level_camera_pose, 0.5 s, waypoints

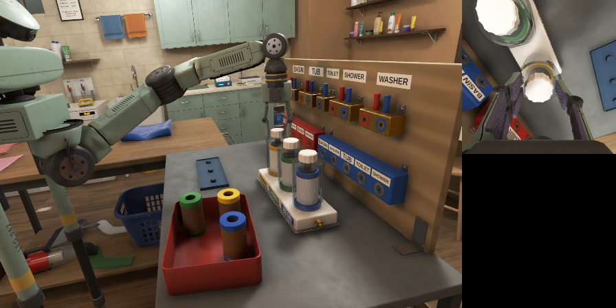R 125 247 831, 0 100 0, -97 0 26, 52. Base. Camera 435, -3 35 94, 100 9 0
R531562458500600500403500526052 B500500500

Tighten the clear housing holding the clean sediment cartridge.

R531562458500600500412500453033
